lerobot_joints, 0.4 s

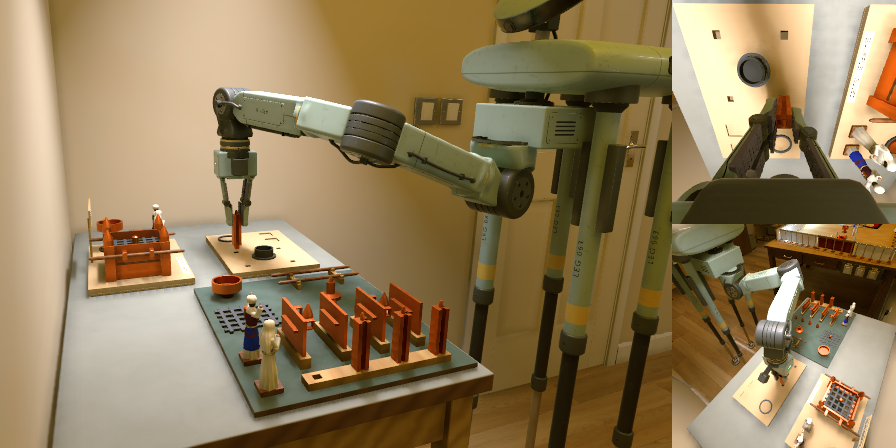R joints -14 110 89 83 70 93 21, 717 -280 100, 0 0 -100, 100 -2 0, 17. Torso joints 591. Base. Camera 1008 834 383, -42 -87 -25, -90 43 3
{"j1.pos": -13.7, "j2.pos": 109.9, "j3.pos": 88.9, "j4.pos": 82.8, "j5.pos": 70.3, "j6.pos": 93.5, "j7.pos": 21.1, "grip.pos": 14, "t1.pos": 591.2, "forward.pos": 0.0, "left.pos": 0.0, "turn_left.pos": 0.0}

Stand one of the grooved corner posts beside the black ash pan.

{"j1.pos": -13.2, "j2.pos": 109.4, "j3.pos": 89.3, "j4.pos": 82.9, "j5.pos": 70.7, "j6.pos": 92.8, "j7.pos": 20.7, "grip.pos": 7, "t1.pos": 591.2, "forward.pos": 0.0, "left.pos": 0.0, "turn_left.pos": 0.0}
